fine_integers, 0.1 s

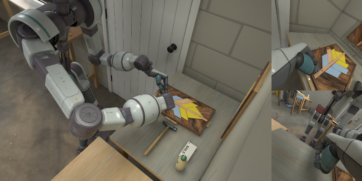R 523 -49 890, -10 3 -99, -97 21 10, 0, tips 24 48 133, 28 65 135, 9 55 85. L 588 198 901, 54 -60 -59, -59 -77 24, 0, tips 21 -50 153, 25 -67 155, 9 -54 91. Base. Camera 787 -750 1897, -27 63 -73, 90 43 3
52271,-4898,89014,19343,-23932,-1276,0,2398,4803,13280,2779,6505,13514,889,5476,8498,58793,19758,90075,23478,-6365,10453,0,2053,-4988,15301,2496,-6663,15524,850,-5419,9073,0,0,0

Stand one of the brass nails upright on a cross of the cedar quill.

52412,-4593,90214,18511,-24417,-1133,59,2402,5006,13237,2865,6294,13340,887,5487,8459,58810,19776,90063,23483,-6364,10452,0,2083,-5116,15326,2552,-6339,15465,847,-5413,9127,-6,-2,2
